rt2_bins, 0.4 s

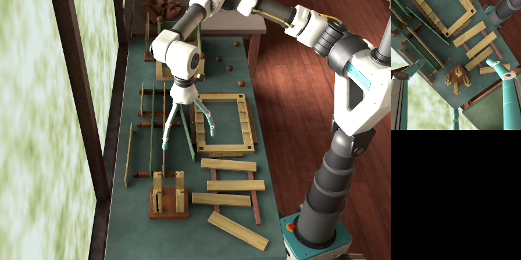R 585 -143 291, 0 0 -100, -2 100 0, 175, tips 0 -95 200, 82 48 200, -83 48 200. Base. Camera 949 829 1328, -27 -65 -71, -93 36 2

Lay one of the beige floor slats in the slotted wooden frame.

0 102 141 96 128 128 193 47 128 141 128 117 121 128 139 121 128 128 128 128
